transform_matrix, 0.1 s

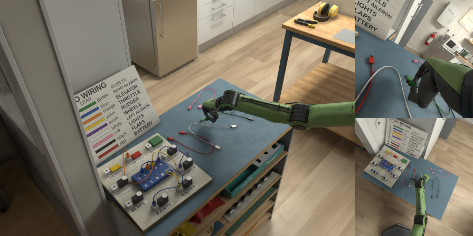R 580 -604 913, 3 -9 -100, 42 -90 10, 2, tips 18 34 107, 18 57 108, 7 44 65, -10 41 57. Base. Camera 829 540 1941, -7 -75 -66, -99 12 -4
matrix: 0.908 0.418 0.030 0.580 0.419 -0.903 -0.092 -0.604 -0.011 0.096 -0.995 0.913; gripper: 0.002; thumb: 0.018 0.034 0.107; index: 0.018 0.057 0.108; middle: 0.007 0.044 0.065; ring: -0.010 0.041 0.057
base: 0.000 0.000 0.000

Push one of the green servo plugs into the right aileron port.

matrix: 0.908 0.418 0.036 0.580 0.419 -0.903 -0.092 -0.604 -0.006 0.099 -0.995 0.913; gripper: 0.000; thumb: 0.018 0.038 0.105; index: 0.019 0.053 0.106; middle: 0.007 0.045 0.063; ring: -0.011 0.042 0.057
